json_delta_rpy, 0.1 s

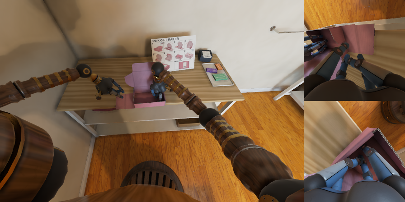R 704 30 834, 3 -10 -99, -24 96 -11, 0, tips 0 26 161, 33 5 190, -1 32 189, -42 -1 189. L 617 342 901, 13 -47 -87, -73 55 -41, 0, tips 0 -28 160, 32 -5 189, -1 -38 191, -32 -3 190. Base. Head 8 55. Camera 107 14 1608, 57 8 -82, 14 -99 0

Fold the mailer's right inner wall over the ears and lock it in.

{"right": {"thumb": {"thumb_x": 0.0, "thumb_y": -1.0, "thumb_z": -0.1}}, "left": {"position": {"x": 0.1, "y": -2.3, "z": 3.7}, "rotation": {"roll": -3.7, "pitch": -1.0, "yaw": 0.0}}}
